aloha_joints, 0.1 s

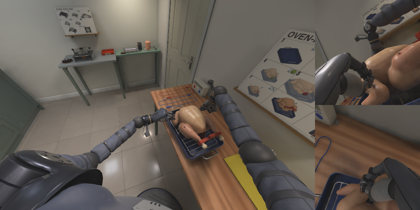R joints 58 5 -38 48 26 -81 89, 710 -90 977, 1 52 -85, 51 -73 -45, 0, tips 20 46 122, 25 54 125, 9 53 125, -10 43 56, -22 42 51. L joints 10 26 -23 87 128 -33 -94, 552 86 977, 46 -69 -56, -40 39 -83, 0, tips 14 -45 123, 24 -54 125, 8 -54 126, -10 -43 56, -22 -42 50. Torso joints 820. Base. Camera 120 30 1534, 66 25 -71, 35 -94 0
[0.180, 0.461, -0.407, 1.522, 2.233, -0.581, -1.639, 0.00, 0.014, -0.045, 0.123, 0.024, -0.054, 0.125, 0.008, -0.054, 0.126, -0.010, -0.043, 0.056, -0.022, -0.042, 0.050, 1.018, 0.080, -0.672, 0.835, 0.453, -1.413, 1.551, 0.00, 0.020, 0.046, 0.122, 0.025, 0.054, 0.125, 0.009, 0.053, 0.125, -0.010, 0.043, 0.056, -0.022, 0.042, 0.051, 0.820, 0.000, 0.000, 0.000]

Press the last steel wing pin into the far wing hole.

[0.185, 0.462, -0.412, 1.526, 2.228, -0.579, -1.627, 0.00, 0.017, -0.064, 0.114, 0.021, -0.044, 0.121, 0.006, -0.042, 0.120, -0.010, -0.043, 0.056, -0.021, -0.041, 0.051, 1.034, 0.067, -0.672, 0.792, 0.459, -1.403, 1.533, 0.00, 0.017, 0.062, 0.115, 0.021, 0.044, 0.121, 0.006, 0.042, 0.119, -0.010, 0.043, 0.055, -0.021, 0.042, 0.051, 0.820, 0.000, 0.000, 0.000]
